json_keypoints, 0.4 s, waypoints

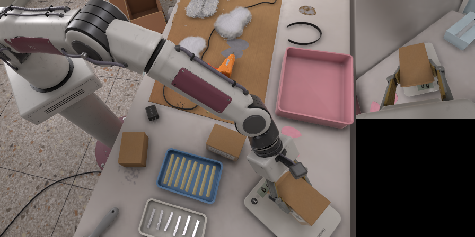R 430 -766 105, 11 -68 -73, -99 -16 0, 77. Camera 213 -686 721, 13 41 -90, 83 -54 -13
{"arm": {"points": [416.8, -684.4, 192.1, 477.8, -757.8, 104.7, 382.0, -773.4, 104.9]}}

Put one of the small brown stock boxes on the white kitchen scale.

{"arm": {"points": [427.7, -692.4, 145.2, 487.0, -767.1, 58.8, 395.2, -781.8, 58.6]}}
